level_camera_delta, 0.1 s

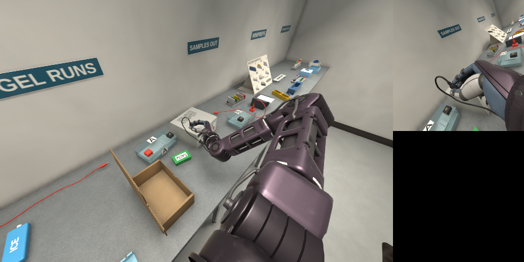R -19 398 503, -83 26 49, 48 -12 87, 8, tips 13 27 105, 19 48 105, 6 48 105, -8 36 47, -18 35 42. Base. Head -50 40. Camera 613, 0 65 76, 100 0 0

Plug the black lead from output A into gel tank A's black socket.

R472512546500506513492t502513496i499493497m499495498r500500500l500500500 B500500500
